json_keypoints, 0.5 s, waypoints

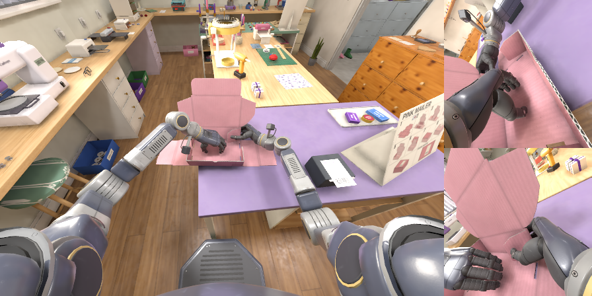R 613 -70 848, 4 96 -29, 100 -4 0, 26, tips 15 30 123, 21 70 125, 4 71 125, -12 68 122, -28 70 109. L 534 29 818, 14 -1 -99, -3 100 -1, 53, tips 14 -16 124, 20 -83 125, 4 -84 125, -13 -85 122, -28 -87 109. Base. Head -2 51. Camera 106 -3 1375, 62 -2 -78, -3 -100 0
{"right": {"points": [608.4, -184.5, 882.7, 590.5, -68.9, 847.6, 636.1, -70.8, 847.6], "thumb": [15.3, 30.0, 123.2], "index": [20.6, 70.4, 125.3], "middle": [4.4, 70.8, 124.9], "ring": [-12.1, 67.6, 122.0], "little": [-27.7, 69.7, 109.2]}, "left": {"points": [516.5, 29.7, 936.4, 532.7, 65.0, 817.2, 534.8, -7.9, 818.2], "thumb": [13.7, -15.5, 124.0], "index": [20.4, -82.8, 125.1], "middle": [4.0, -84.1, 125.3], "ring": [-12.9, -84.6, 121.7], "little": [-27.6, -86.9, 109.2]}, "base": [0.0, 0.0, 0.000], "head": [-0.027, 0.896]}

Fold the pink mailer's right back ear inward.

{"right": {"points": [607.6, -182.9, 881.1, 594.3, -67.5, 845.9, 630.3, -69.0, 845.8], "thumb": [15.1, 34.7, 122.3], "index": [20.6, 65.9, 124.3], "middle": [4.4, 67.9, 124.4], "ring": [-12.1, 64.8, 122.0], "little": [-27.8, 66.7, 109.2]}, "left": {"points": [517.4, 31.8, 924.2, 532.7, 70.5, 805.0, 534.9, -7.8, 805.6], "thumb": [14.9, -11.0, 124.6], "index": [20.6, -83.0, 125.9], "middle": [4.0, -84.3, 125.3], "ring": [-12.8, -84.8, 121.7], "little": [-27.5, -86.9, 109.2]}, "base": [0.0, 0.1, 0.000]}
